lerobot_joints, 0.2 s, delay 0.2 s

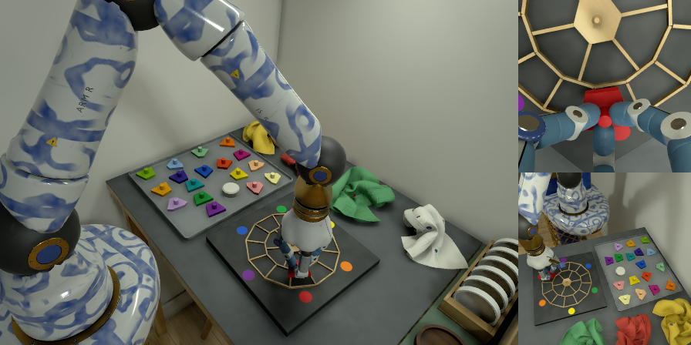R joints 11 28 -38 117 27 43 23, 357 -270 59, 1 0 -100, 2 -100 0, 7, tips 0 -13 145, 12 6 145, -8 4 144. Torso joints 483. Base. Camera -47 -406 611, 67 40 -62, 55 -83 6
{"j1.pos": 10.6, "j2.pos": 28.4, "j3.pos": -38.5, "j4.pos": 117.3, "j5.pos": 26.6, "j6.pos": 42.7, "j7.pos": 23.5, "grip.pos": 5, "thumb_x.pos": 0.0, "thumb_y.pos": -12.6, "thumb_z.pos": 145.0, "index_x.pos": 11.5, "index_y.pos": 6.3, "index_z.pos": 145.2, "middle_x.pos": -8.0, "middle_y.pos": 3.8, "middle_z.pos": 144.1, "t1.pos": 482.7, "forward.pos": 0.0, "left.pos": 0.0, "turn_left.pos": 0.0}

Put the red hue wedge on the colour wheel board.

{"j1.pos": 11.3, "j2.pos": 29.1, "j3.pos": -38.3, "j4.pos": 116.7, "j5.pos": 26.9, "j6.pos": 42.5, "j7.pos": 23.1, "grip.pos": 0, "thumb_x.pos": 0.0, "thumb_y.pos": -6.5, "thumb_z.pos": 142.1, "index_x.pos": 5.3, "index_y.pos": -1.3, "index_z.pos": 141.1, "middle_x.pos": -3.1, "middle_y.pos": 0.4, "middle_z.pos": 141.2, "t1.pos": 482.7, "forward.pos": 0.1, "left.pos": 0.1, "turn_left.pos": 0.0}
